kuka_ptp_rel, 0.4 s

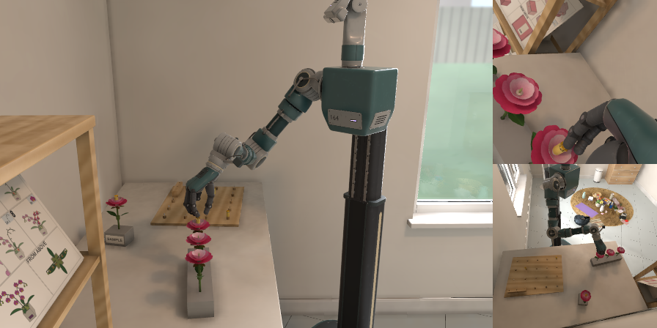R joints 25 29 -27 104 13 -83 41, 578 -177 194, 2 0 -100, 98 -21 2, 19, tips 15 30 124, 24 62 125, 6 64 125, -10 40 66, -21 39 59. Torso joints 849. Base. Camera 1376 856 727, -67 -69 -28, -72 69 0

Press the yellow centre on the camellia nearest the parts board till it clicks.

PTP_REL {A1 -0.26, A2 -0.23, A3 -0.19, A4 -0.81, A5 -0.33, A6 0.89, A7 0.02}
GRIP(19.9)
SET_index({index_x -0.4, index_y 1.2, index_z 0.0})
